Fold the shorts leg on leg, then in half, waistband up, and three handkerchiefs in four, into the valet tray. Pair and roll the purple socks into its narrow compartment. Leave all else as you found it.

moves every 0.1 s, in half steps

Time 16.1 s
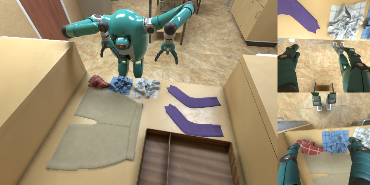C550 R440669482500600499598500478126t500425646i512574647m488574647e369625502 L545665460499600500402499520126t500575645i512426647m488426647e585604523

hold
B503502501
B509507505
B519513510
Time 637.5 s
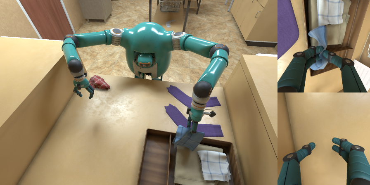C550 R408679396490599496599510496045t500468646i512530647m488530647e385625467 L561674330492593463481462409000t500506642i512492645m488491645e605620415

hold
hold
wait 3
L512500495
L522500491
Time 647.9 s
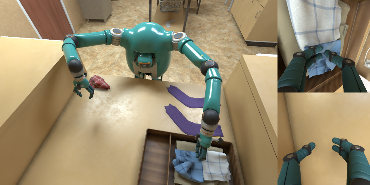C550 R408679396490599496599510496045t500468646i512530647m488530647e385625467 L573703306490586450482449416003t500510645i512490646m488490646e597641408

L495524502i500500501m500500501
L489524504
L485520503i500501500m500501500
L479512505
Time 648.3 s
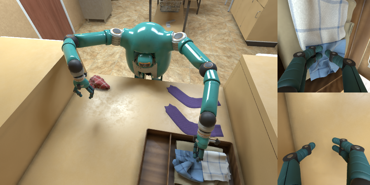C550 R408679396490599496599510496045t500468646i512530647m488530647e385625467 L571707307490587451482450415005t500512645i512490647m488490647e596643407

L476508508
L473504509
L472502511
L470500510
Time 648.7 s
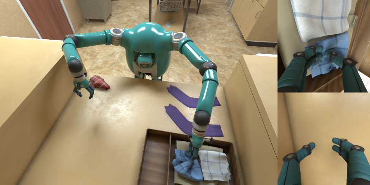C550 R408679396490599496599510496045t500468646i512530647m488530647e385625467 L565708309490587451482450415004t500512645i512490646m488490647e595642407

L470500510
L468500511
L468500511
L466500510
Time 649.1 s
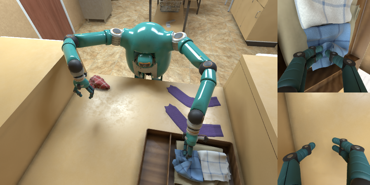C550 R408679396490599496599510496045t500468646i512530647m488530647e385625467 L559708311490587451482450415004t500512645i512490646m488490647e595641407

L466500510
L469500509
L476500508
L480500508e494488499
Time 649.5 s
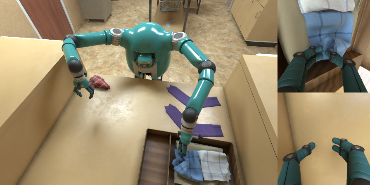C550 R408679396490599496599510496045t500468646i512530647m488530647e385625467 L552708313490587451482450415004t500512645i512490646m488490647e593640406

L487492507
L493482505
L498472504
L496468504
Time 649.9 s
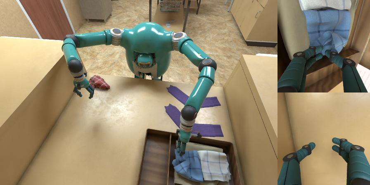C550 R408679396490599496599510496045t500468646i512530647m488530647e385625467 L550704314490587451482450415004t500512645i512490646m488490647e593636406

L493470505
L494472504
L494472504
L496476504
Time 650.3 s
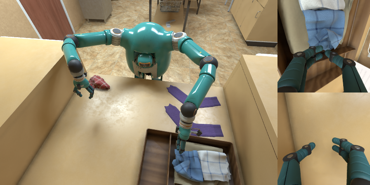C550 R408679396490599496599510496045t500468646i512530647m488530647e385625467 L549698315490587451482450415004t500512645i512490646m488490647e593633407

L494476504
L494476504
L494476504
L494478504
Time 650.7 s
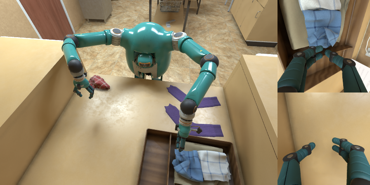C550 R408679396490599496599510496045t500468646i512530647m488530647e385625467 L548693316490587451482450415004t500512645i512490646m488490647e594630407

L492478503
L492478503
L492478503
L494482504
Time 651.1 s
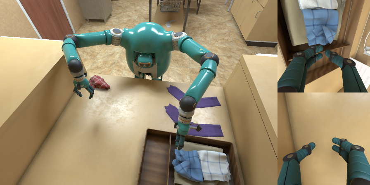C550 R408679396490599496599510496045t500468646i512530647m488530647e385625467 L546688317490587451482450415004t500512645i512490646m488490647e593628408

L497490501
L500496500
hold
hold
L508502493497500501500
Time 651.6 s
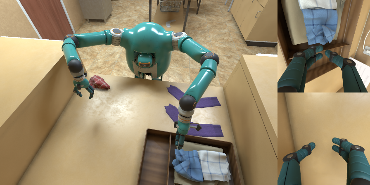C550 R408679396490599496599510496045t500468646i512530647m488530647e385625467 L546687317490587451482450415004t500512645i512490646m488490647e593628408

L516506486
L522508484497500501500
L520508483496500500500
L522510482
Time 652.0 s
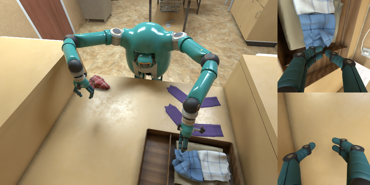C550 R408679396490599496599510496045t500468646i512530647m488530647e385625467 L550688314489585449482448417004t500512645i512490646m488490647e594629408

L522512484497500501500
L520512483495500502500
L522512484495500502500
L522514484496500500500
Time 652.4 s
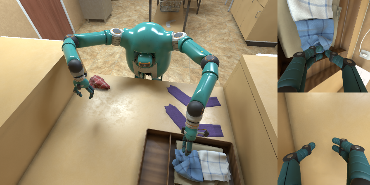C550 R408679396490599496599510496045t500468646i512530647m488530647e385625467 L555691310489584446483445418004t500512645i512490646m488490647e595632408

L522514484496500500500
L520516483495500502500
L522516484
L522518484496500500500
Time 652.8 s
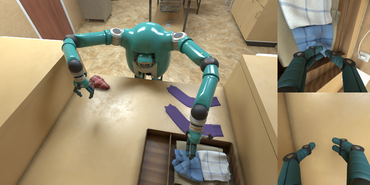C550 R408679396490599496599510496045t500468646i512530647m488530647e385625467 L559694306488582444483443420004t500512645i512490646m488490647e595635407

L521518486496500500500
L519520485495500502500
L519518485495500502500
L522524487496500500500
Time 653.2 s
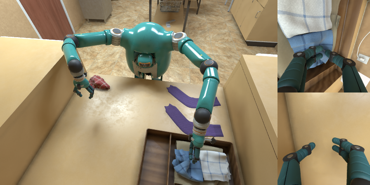C550 R408679396490599496599510496045t500468646i512530647m488530647e385625467 L564699303487580441483440422004t500512645i512490646m488490647e595639407

L524522483495500502500
L523526485495500502500
L520526488495500502500
L511530492496500500500
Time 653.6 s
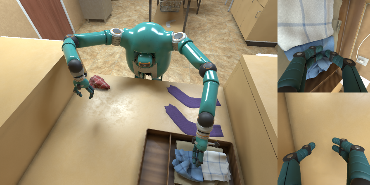C550 R408679396490599496599510496045t500468646i512530647m488530647e385625467 L568704300487577438484437424004t500512645i512490646m488490647e595644407

L502530496
L488526501498500499500
L480518503
L470510505
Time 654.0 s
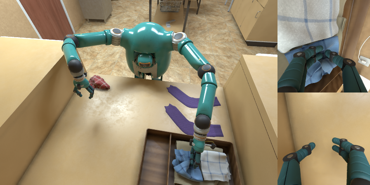C550 R408679396490599496599510496045t500468646i512530647m488530647e385625467 L566709300487577437484436425004t500512645i512490646m488490647e594646407

L468504506
L463500506
L461500507
L462500505
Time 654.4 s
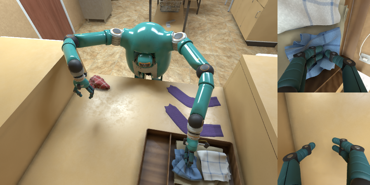C550 R408679396490599496599510496045t500468646i512530647m488530647e385625467 L558709301487577437484436425004t500512645i512490646m488490647e592645406

L460500504
L458498503
L461500502
L468500502
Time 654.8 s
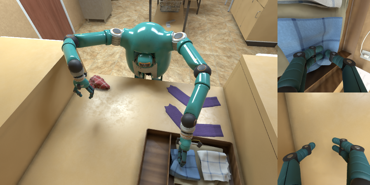C550 R408679396490599496599510496045t500468646i512530647m488530647e385625467 L549709302487577437484436425004t500512645i512490646m488490647e588645405

L475498501
L484486501
L490476502
L495468502
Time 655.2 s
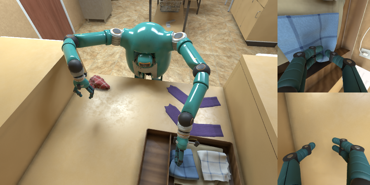C550 R408679396490599496599510496045t500468646i512530647m488530647e385625467 L546706302487577437484436425004t500512645i512490646m488490647e586643404

L496466503502500501500e500474500
L496466503504500500500
L496470504505500498500
L495474509507500499500
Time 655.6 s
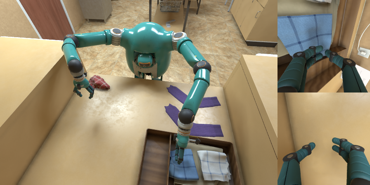C550 R408679396490599496599510496045t500468646i512530647m488530647e385625467 L545700303487578439484438423004t500512645i512490646m488490647e585639404

L498472513507500499500
L499474515505500498500
L499474515505500498500
L500476518507500499500
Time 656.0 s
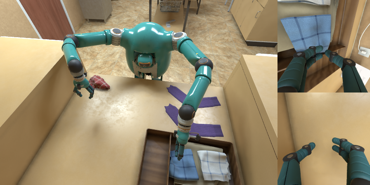C550 R408679396490599496599510496045t500468646i512530647m488530647e385625467 L545693307488581443483442420004t500512645i512490646m488490647e587634405

L500476518507500499500
L499478520
L501480521504500500500
L503482521505500498500
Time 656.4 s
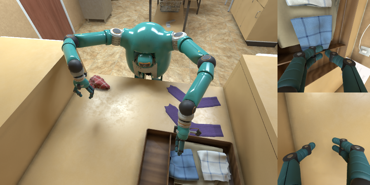C550 R408679396490599496599510496045t500468646i512530647m488530647e385625467 L545689311489584446483445418004t500512645i512490646m488490647e590631406

L501482521505500498500
L500490513
hold
hold
hold
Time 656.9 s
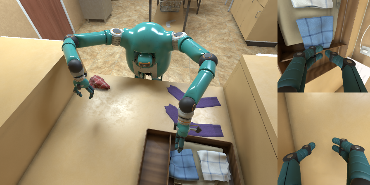C550 R408679396490599496599510496045t500468646i512530647m488530647e385625467 L545687313489585448482447417004t500512645i512490646m488490647e591628407

L486492527505508498500t500501500i500499500m500499500
L474486556510516494500t500502500i500497500m500497500
L467480573513520493500
L464484576513522491500t500502500i500497500m500497500
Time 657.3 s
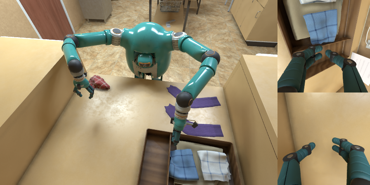C550 R408679396490599496599510496045t500468646i512530647m488530647e385625467 L541685323487588454473452417008t500513645i512488646m488488647e594625409

L460484574513522491500
L458486575515522492500t500503500i500497500m500497500
L454486578516524490500
L452488581516526490500t500503500i500497500m500497500
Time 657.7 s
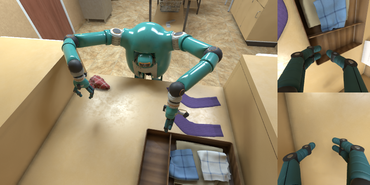C550 R408679396490599496599510496045t500468646i512530647m488530647e385625467 L533682338487592463458461418012t500515645i512486646m488486647e595620410

L449490582516526490500
L448492581516524490500t500503500i500497500m500497500e478478500
L443494581515526492500
L441496580513526491500t500503500i500497500m500497500
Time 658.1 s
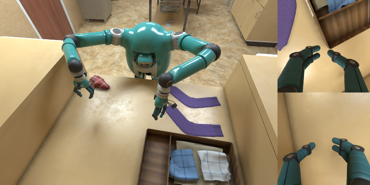C550 R408679396490599496599510496045t500468646i512530647m488530647e386625467 L520679358488597478439475425019t500519645i512482646m488483647e591616410

L437500580510524494500
L434500581504524497500t500503500i500497500m500497500
L434504581500524500500
L432506580500524500500t500503500i500497500m500497500
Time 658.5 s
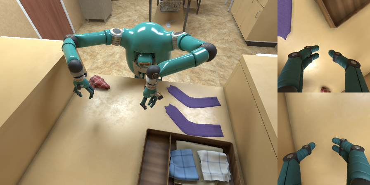C550 R408679396490599497599510496045t500468646i512530647m488530647e386625467 L509680373488598483427480435024t500521645i512480646m488480647e585614409

L428506580502524501500
L424506578502524501500t500503500i500497500m500497500e446490495
L425508576502524501500
L425508576500524500500t500503500i500497500m500497500
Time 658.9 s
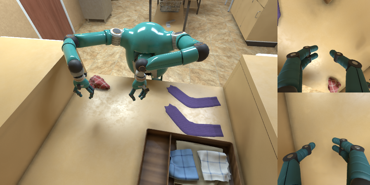C550 R408679396490599497599510496045t500468646i512530647m488530647e385625467 L491681393485598487415480451031t500525645i512477646m488477647e574613408

L424508576499524502500
L422508575500524500500t500503500i500497500m500497500
L423510573502524501500t500502500
L424510571502522501500t500502500i500497500m500497500
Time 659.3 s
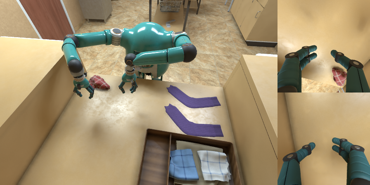C550 R408679396490599496599510496045t500468646i512530647m488530647e386625467 L475683409482598490408480467037t500528645i512474647m488474647e559613408

L424508569499522502500
L427506568499522502500t500502500i500497500m500497500e426500518
L429508565498520504500t500502500i500498500e431500521
L430510563496518507500t500503500i500498500m500498500
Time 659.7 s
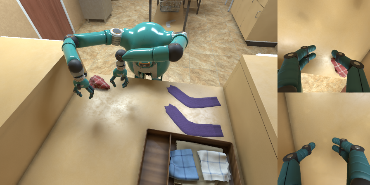C550 R408679396490599496599510496045t500468646i512530647m488530647e386625467 L459685424480598492404479482042t500530645i512471647m488471647e542614412

L431508561496518507500
L432508560496518507500t500502500i500498500m500498500
L433508556496516507500i500498500
L435508552496516507500t500502500i500497500m500497500
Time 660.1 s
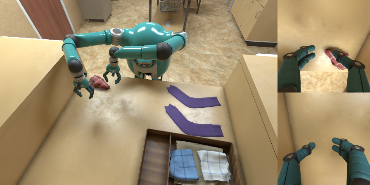C550 R408679396490599497599510496045t500468646i512530647m488530647e386625467 L444687436474596492404474495046t500532645i512469647m488469647e529616417

L437508549496514507500i500498500m500498500
L443508545497514505500
L466504528
hold
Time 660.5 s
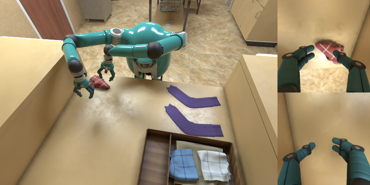C550 R408679396490599496599510496045t500468646i512530647m488530647e386625467 L433688446471595493404471505049t500534645i512467647m488467647e519619423

hold
hold
hold
hold
B500502500
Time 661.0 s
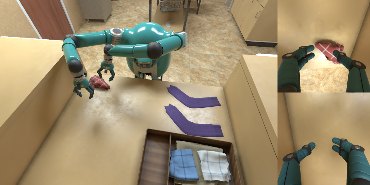C550 R408679396490599496599510496045t500468646i512530647m488530647e385625467 L433688445470595493405471504049t500534645i512467647m488467647e519619423

B500508500
L502500501 B500516500
B500524500
B500529500
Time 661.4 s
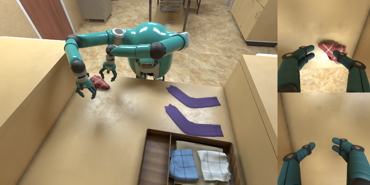C550 R414679395490599496599510496045t500468646i512530647m488530647e391625465 L438688444471595493404471504049t500534645i512467647m488467647e525619422

B500531500
B500529499
B500526499
B500520500
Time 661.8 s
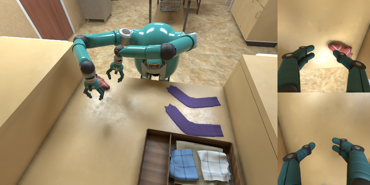C550 R426679392490599496599510496045t500468646i512530647m488530647e404625463 L451688442470595493405470505049t500534645i512467647m488467647e537619419

B500512500
hold
hold
hold
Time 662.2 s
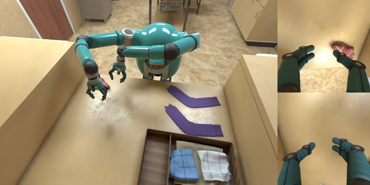C550 R429679391490599496599510496045t500468646i512530647m488530647e407625462 L454688441470595493405470505049t500534645i512467647m488467647e540619419

hold
hold
hold
hold
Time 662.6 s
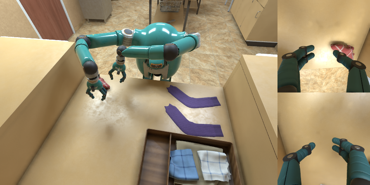C550 R429679391490599496599510496045t500468646i512530647m488530647e407625462 L454688441470595493405471505049t500534645i512467647m488467647e540619419

R479502537500492500500 L519492489496508494500
R460504574499484502500t500502500i500499500m500499500 L540484478494518490500
R448506595499480502500t500501500 L554478473493524487500
R447510596499478502500 L559480472491526487500
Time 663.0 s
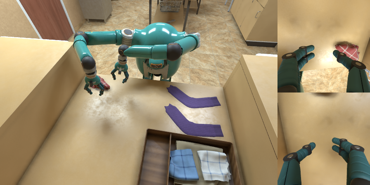C550 R422680404489599495599511506043t500469646i512530647m488530647e400624476 L461686437475597492404477516049t500534645i512467647m488467647e545616416

R448512595500478500500t500501500m500499500 L566480466489526486500
R448514593502478501500 L573480463490526484500
R451516587501476503500i500499500m500499500 L576480460491528482500
R455516585501476503500t500501500 L581482460491530482500
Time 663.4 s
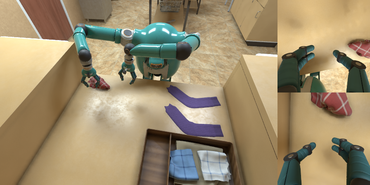C550 R411683424489599493597513522042t500470646i512529647m488529647e396621500 L476681430484598489408489537049t500534645i512467647m488467647e556612411

R458518578502476501500t500505499i500497499m500496499 L584482458492530485500
R460522570503476499500t500502500i500498500m500498500 L588484455496532487500
R463524564503478499500t500503499i500498499m500497499 L592486452500532487500
R466526559503478499500t500499500i500501500m500501500 L593486453502532487500
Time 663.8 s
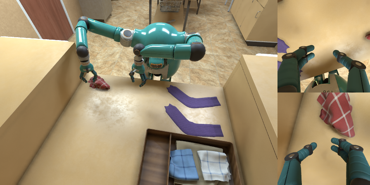C550 R402688440490599492591513539036t500473645i512527646m488527646e399617517 L495678420491599489418499558049t500534645i512467647m488467647e573611406

R469528552504478500500i500499500m500499500 L592486455502530487500e589494489
R474530547504480500500t500499500i500501500m500501500 L592488455501530489500
R478530538503482499500t500503500i500498500m500498500e508500529 L590490456501528489500
R482528531503484499500t500501500i500499500m500499500 L580494462501524489500
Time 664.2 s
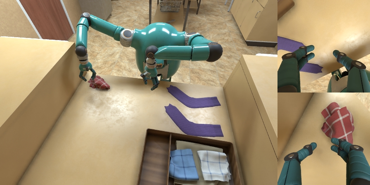C550 R397694450491599494584511553036t500473645i512527646m488527646e401615526 L515675410496600491433504574049t500534645i512467647m488467647e592611404

R489516517502490501500t500503500i500498500m500498500 L548496477499514493500
Rt500499500i500500501m500500501 L515498492
Rm500501500
Rm500501500 L498500499501500498500
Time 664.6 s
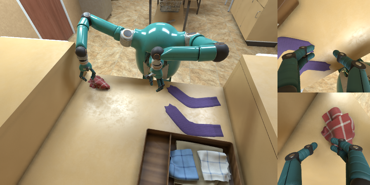C550 R395696452491599494582511557035t500474645i512526647m488526647e402615527 L522674407498600491438506578049t500534645i512467647m488467647e597611404

hold
hold
B499500500
B491500500
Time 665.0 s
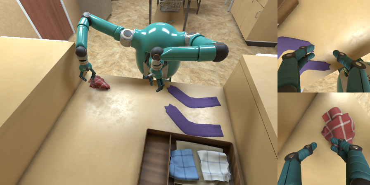C550 R395696452491599494582511557036t500473645i512526647m488526647e402615527 L522674407499600492438506579049t500534645i512467647m488467647e597611404

B476500501
B460499502
B451499502
L502496510 B449500502
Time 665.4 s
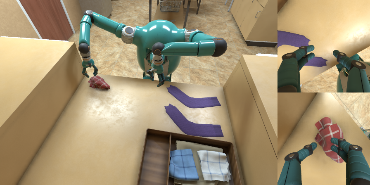C550 R398696466491599494581511557036t500473645i512526647m488526647e404615541 L525674422499600492438506578049t500534645i512467647m488467647e600611419

B456500502
B471500501
B488500500
hold
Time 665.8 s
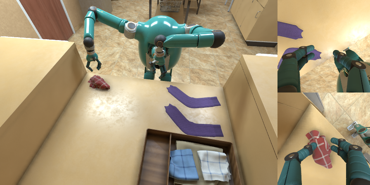C550 R401696480491599493581511557036t500473645i512526647m488526647e407615554 L528674436498600491438506578049t500534645i512467647m488467647e603611433

R497502492
hold
hold
hold
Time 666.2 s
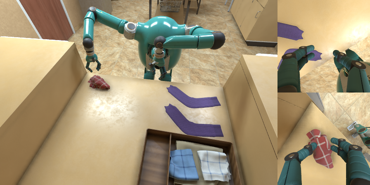C550 R401696478491599494581511557036t500473645i512526647m488526647e407615553 L528674434499600492438506578049t500534645i512467647m488467647e603611432

hold
hold
hold
hold
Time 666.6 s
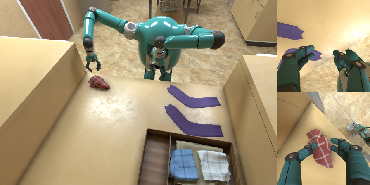C550 R401696478491599494581511557036t500473645i512526647m488526647e407615553 L528674434499600492438506578049t500534645i512467647m488467647e603611432

R501500503496510498500
R501500503493522496500
R500500504493526496500
R500500504493526496500
